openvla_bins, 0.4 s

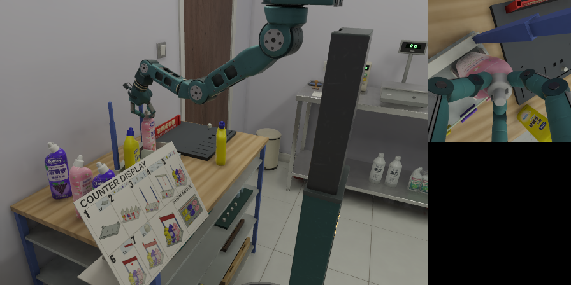R -301 -131 1442, 8 61 78, 93 -33 17, 24, tips 0 -19 151, 17 10 152, -19 11 152. Base. Camera 718, 2 -91 -41

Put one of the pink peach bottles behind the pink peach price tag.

129 131 129 128 128 128 15 128 128 128 128 129 128 128 129 127 128 128 128
